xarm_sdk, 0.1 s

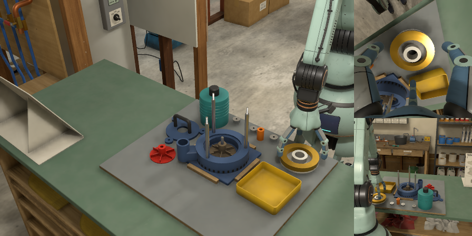R 352 68 937, 1 0 -100, 84 54 1, 131, tips 0 -74 147, 64 37 147, -64 37 147. Camera 1331 507 1802, -58 -57 -58, -67 74 -6
arm.set_servo_cartesian([352.2, 67.5, 936.8, 179.7, 0.1, 122.9])
arm.set_gripper_position(785)
arm.move_thumb(0.0, -73.6, 146.7)
arm.move_index(63.8, 36.6, 146.7)
arm.move_middle(-63.7, 36.7, 147.0)

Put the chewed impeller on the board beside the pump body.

arm.set_servo_cartesian([352.1, 66.1, 987.8, 179.8, 0.1, 122.8])
arm.set_gripper_position(684)
arm.move_thumb(0.0, -61.6, 146.7)
arm.move_index(53.8, 30.6, 146.7)
arm.move_middle(-54.7, 31.7, 147.0)
